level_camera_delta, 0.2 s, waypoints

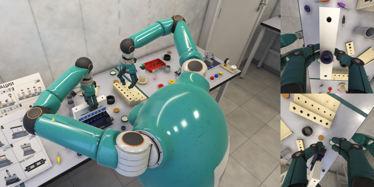R -39 732 873, 0 100 0, 90 1 -44, 23, tips 0 -20 146, 12 20 146, -12 19 146. L -217 744 715, -1 100 -3, -60 2 80, 26, tips 0 21 145, 12 -21 146, -12 -21 146. Base. Camera 924, 3 67 74, 100 -4 0

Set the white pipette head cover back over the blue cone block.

R500500500500500500501t500500500i500499500m500500500 L500524500502500500485t500475489i500521492m500521492 B500500500
